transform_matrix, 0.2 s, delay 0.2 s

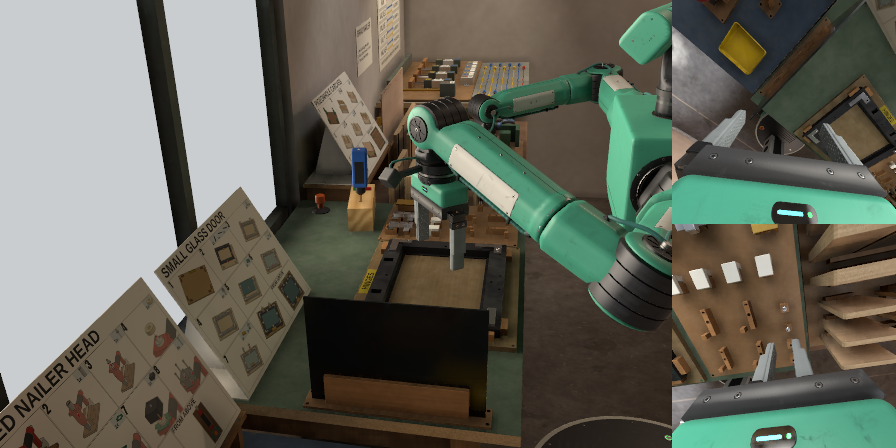R 443 -464 94, 0 0 -100, 0 -100 0, 24. L 462 420 308, -1 0 -100, 56 -83 0, 110. Base. Camera 342 1461 821, 25 -88 -41, -97 -25 -6
right matrix: 1.000 0.001 0.005 0.443 0.001 -1.000 0.002 -0.464 0.005 -0.002 -1.000 0.094; gripper: 0.024
left matrix: 0.831 0.556 -0.008 0.462 0.556 -0.831 -0.002 0.420 -0.008 -0.002 -1.000 0.308; gripper: 0.110
base: 0.000 0.000 0.000

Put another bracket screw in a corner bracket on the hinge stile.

right matrix: 1.000 0.002 0.003 0.445 0.002 -1.000 0.000 -0.472 0.003 0.000 -1.000 0.068
left matrix: 0.831 0.556 -0.007 0.462 0.556 -0.831 -0.003 0.420 -0.008 -0.001 -1.000 0.308
